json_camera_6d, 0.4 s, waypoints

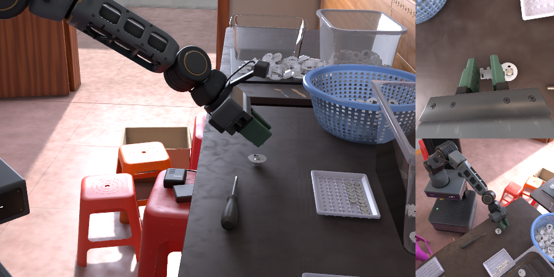R 102 -10 1029, 74 62 25, -6 43 -90, 22. Camera 463, 2 -91 -42
{"arm": {"position": [0.102, -0.010, 1.029], "rotation": [0.667, -0.657, -0.351, -0.055, 0.426, -0.903], "gripper": 0.022}}

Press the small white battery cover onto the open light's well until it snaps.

{"arm": {"position": [0.102, -0.008, 1.025], "rotation": [0.672, -0.653, -0.349, -0.053, 0.429, -0.902], "gripper": 0.019}}
